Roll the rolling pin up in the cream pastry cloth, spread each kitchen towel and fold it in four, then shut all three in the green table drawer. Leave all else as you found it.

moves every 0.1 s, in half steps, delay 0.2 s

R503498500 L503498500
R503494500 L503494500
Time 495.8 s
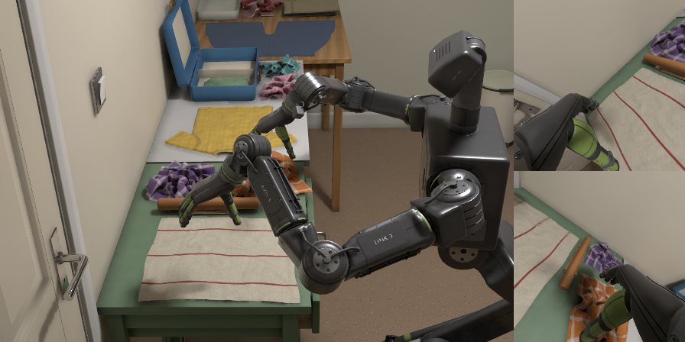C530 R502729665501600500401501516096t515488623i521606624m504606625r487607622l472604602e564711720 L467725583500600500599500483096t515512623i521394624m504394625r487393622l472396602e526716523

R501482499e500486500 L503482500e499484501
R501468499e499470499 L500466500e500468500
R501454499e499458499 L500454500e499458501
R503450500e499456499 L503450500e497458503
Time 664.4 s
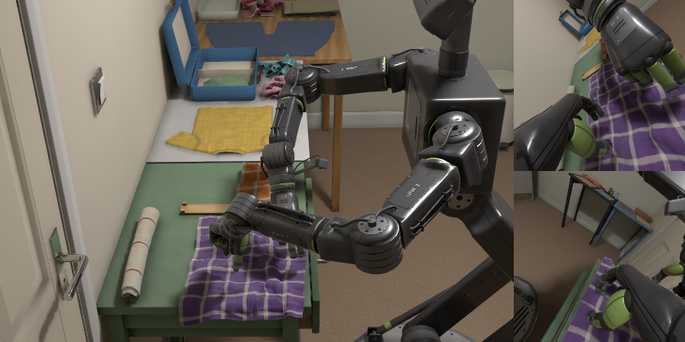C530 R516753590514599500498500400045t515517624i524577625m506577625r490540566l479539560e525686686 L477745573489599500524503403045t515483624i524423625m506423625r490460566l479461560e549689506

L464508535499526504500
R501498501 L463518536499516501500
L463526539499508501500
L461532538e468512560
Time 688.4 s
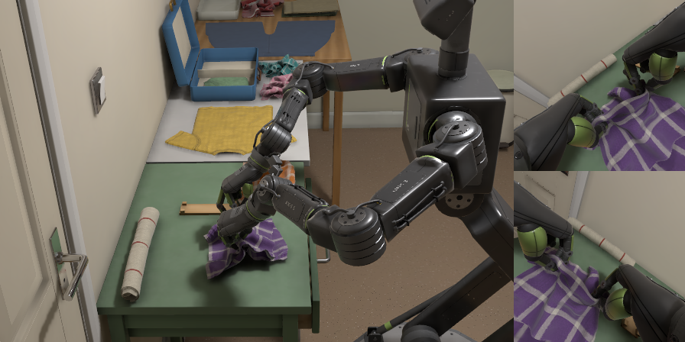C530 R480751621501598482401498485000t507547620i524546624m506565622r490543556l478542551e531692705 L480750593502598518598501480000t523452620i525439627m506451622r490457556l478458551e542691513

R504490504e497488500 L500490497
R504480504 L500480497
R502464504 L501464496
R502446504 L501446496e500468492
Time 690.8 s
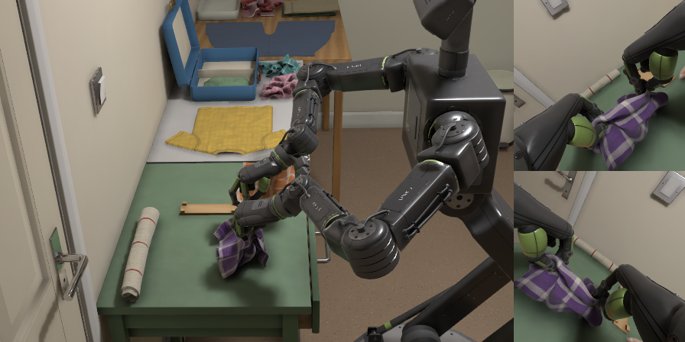C530 R488746623477596483405475484000t507547620i524546624m506565622r490543556l478542551e535694711 L487746595478596518595525481000t523452620i525439627m506452622r490457556l478458551e547695510

R555532503501500493500 L554530496498498493500
R552528503501500493500 L551526496498498493500
R547524503500500492500m500489496e507512504 L545522496500500492500e511504494
R538520503 L540520496e508500494
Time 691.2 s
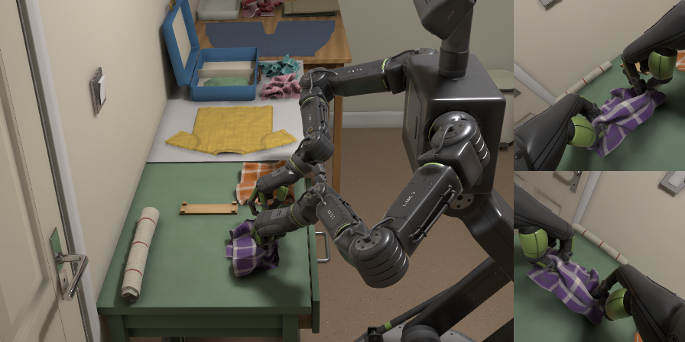C530 R500753623483597483403480484000t507547620i524546624m506565622r490543556l478542551e537699712 L499753595483597518596521481000t523452620i525439627m506452622r490457556l478458551e551699508

R528514505500500494500 L527512495498498496500e507504496
R521510504 L517508497498498496500e504504498
L510504498
R506502503501500499500
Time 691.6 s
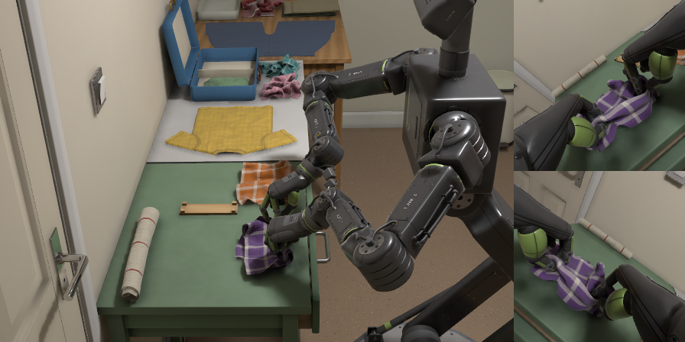C530 R507757623487598482402484485000t507548620i524546624m506565622r490543556l478542551e538702712 L506757595487598518597516481000t523452620i525439627m506452622r490457556l478458551e553701507

hold
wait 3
Rt512525486i494484492m499491497 Lt498475485i495524490m499511493r500500501l500500501
Rt509504498i499502499m499500500r500500503l500499501 L500498497t495495497i497508496m500495500r500502502l500500502
R502498504t508476505i502524503m500512503r500497505l501498506 Lt492523504i499488499m501475503r500502505l501503505
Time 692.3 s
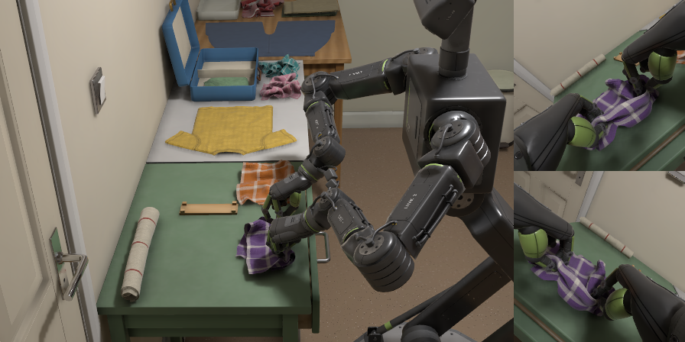C530 R508758623487598483402485485000t507548620i524546624m506565622r490543556l478542551e538703712 L507758595488598518597516481000t523452620i525439627m506452622r490457556l478458551e553701507

Rt508464505i502536502m501516503r500498508l501498505 Lt492536504i498481499m501469503r500502508l501503507
Rt506463503i500528499m501514501l500499503 Lt494538503i499478500m500472502
Rt501482500i498515498m500506500r500500504l500500502 Lt498519500i499489499m500487500r500500504l500500504
Rt500495500i499504499 Lt499507500i500497500m500496500r500500502
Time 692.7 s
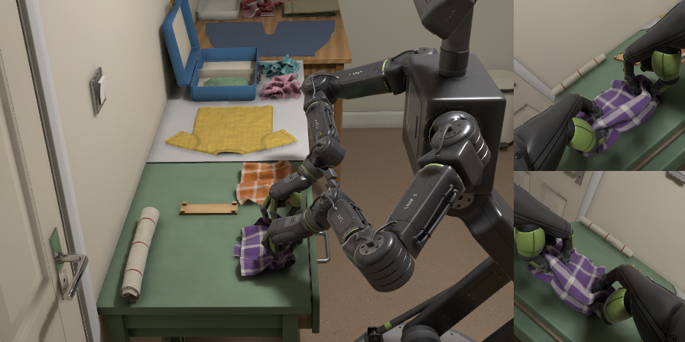C530 R508758623487598483402485485029t514528624i525568627m506576625r490540562l479539556e538702712 L507758594487598517597516481027t517471624i524429626m506430625r490460561l479461556e553701507

Rt499501500l500500502 Lt500501500m500501500
Rr500500501 Lt500499500m500501500
Rl501500501 Lt501498500
Rl501500501
hold
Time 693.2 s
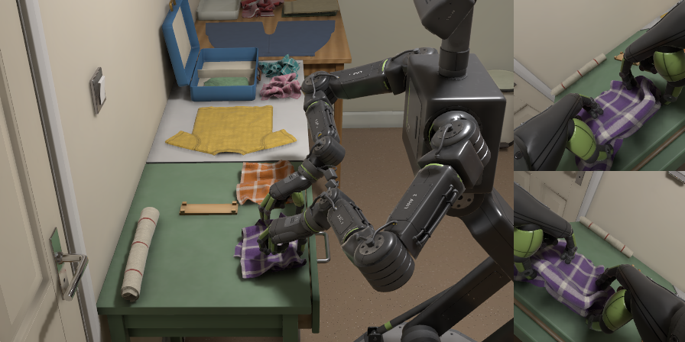C530 R508758623487598483402485485056t515511624i524582625m506582625r490540566l479539559e538702712 L507758594488598517597516481056t515489624i524418626m506418625r490460566l478461560e553701507

R504498501 L504498501
R507498501 L506496500
R507498501 L506496500
R507498501 L507496501
R507496501 L507498501
R506496500 L507498501
